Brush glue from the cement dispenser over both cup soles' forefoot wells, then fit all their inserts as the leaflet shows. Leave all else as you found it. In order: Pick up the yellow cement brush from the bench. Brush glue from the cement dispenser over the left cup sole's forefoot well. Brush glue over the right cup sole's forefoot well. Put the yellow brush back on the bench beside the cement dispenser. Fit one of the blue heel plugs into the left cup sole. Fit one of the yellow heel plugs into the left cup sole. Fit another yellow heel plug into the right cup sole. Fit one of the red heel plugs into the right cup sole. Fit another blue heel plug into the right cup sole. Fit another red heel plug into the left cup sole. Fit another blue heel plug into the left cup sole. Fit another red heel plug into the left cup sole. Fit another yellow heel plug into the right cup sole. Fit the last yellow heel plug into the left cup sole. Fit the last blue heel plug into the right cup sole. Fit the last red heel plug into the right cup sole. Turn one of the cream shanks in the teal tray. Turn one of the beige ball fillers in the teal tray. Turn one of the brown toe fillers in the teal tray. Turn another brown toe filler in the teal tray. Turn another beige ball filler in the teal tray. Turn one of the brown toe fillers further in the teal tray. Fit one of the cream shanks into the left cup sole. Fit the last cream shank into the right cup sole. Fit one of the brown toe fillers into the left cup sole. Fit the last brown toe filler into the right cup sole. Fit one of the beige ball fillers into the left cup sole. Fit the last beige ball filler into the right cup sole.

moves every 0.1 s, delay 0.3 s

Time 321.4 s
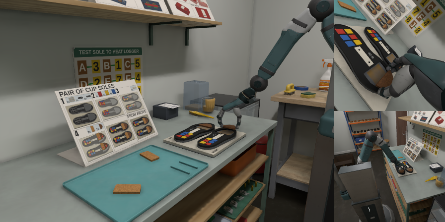C514 R576590534500600500411500546058t514511624i524581626m506585626e646465501

hold
hold
Rt501507500m500493499
hold
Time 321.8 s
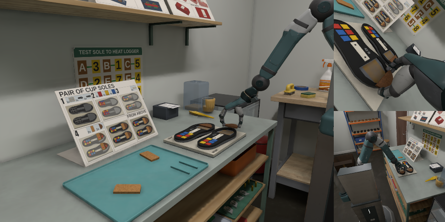C514 R578590537500600500411500546058t514511624i524581626m506585626e649465505

hold
hold
hold
R496501497500499501500
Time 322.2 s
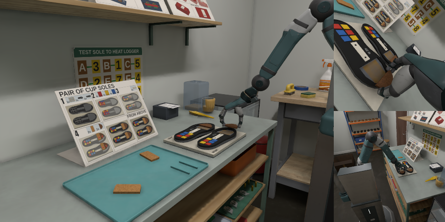C514 R578590537500600500411500546058t515510624i524581626m506585625e649465505

R492502494501499503500
R490503493501499504500
R490502494501499504500
R493501496
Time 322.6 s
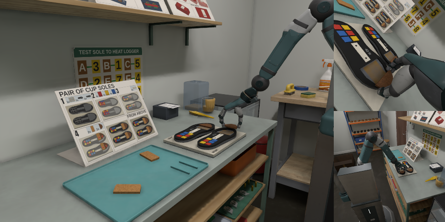C514 R577591536499600500411499545058t515510624i524581626m506585625e649465504

R497501498
R500502499
R500504500
R500506500
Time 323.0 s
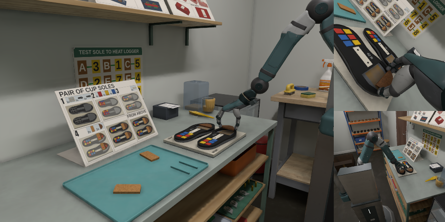C514 R573592534495600501410495544058t515510624i524581626m506585625e646466504

R500505500
R500503500
Rt499506500m500495499
Rt500502500m500498500
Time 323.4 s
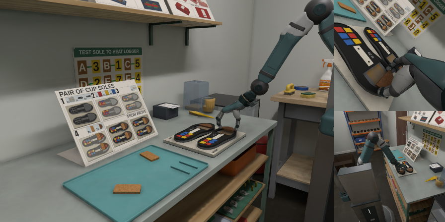C514 R573594534495600501410495544058t515510624i524581626m506585625e645467505

Rt500499500i500501500m500501500
Rt500497500i500504500m500503500
Rt500495500i500506500m500505500
Rt500493500i500509500m500506500
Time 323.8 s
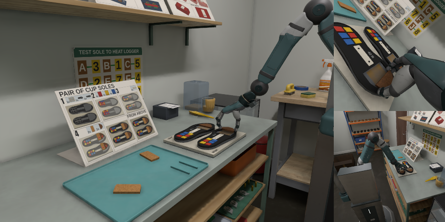C514 R573594534495600501410495544058t515510625i524581626m506585626e645467505

Rt500493500i500506500m501503500
Rt500497500m501500500
hold
hold
